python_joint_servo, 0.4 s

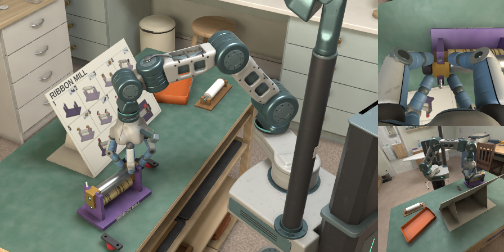R joints 22 -91 33 74 0 73 15, 380 363 114, 0 0 -100, 60 80 0, 40, tips 0 -30 158, 29 0 158, 0 29 159, -30 0 158. Torso joints 512. Base. Camera -579 1028 1090, 59 -55 -59, -67 -74 2
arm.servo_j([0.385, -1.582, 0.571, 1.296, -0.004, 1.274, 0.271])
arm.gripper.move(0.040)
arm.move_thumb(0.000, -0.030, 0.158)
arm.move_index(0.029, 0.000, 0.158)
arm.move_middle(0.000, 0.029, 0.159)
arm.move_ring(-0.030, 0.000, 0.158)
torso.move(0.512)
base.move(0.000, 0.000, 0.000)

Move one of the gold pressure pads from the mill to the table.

arm.servo_j([0.375, -1.574, 0.555, 1.284, -0.001, 1.300, 0.269])
arm.gripper.move(0.023)
arm.move_thumb(0.000, -0.022, 0.155)
arm.move_index(0.019, 0.000, 0.154)
arm.move_middle(0.000, 0.019, 0.154)
arm.move_ring(-0.021, 0.000, 0.154)
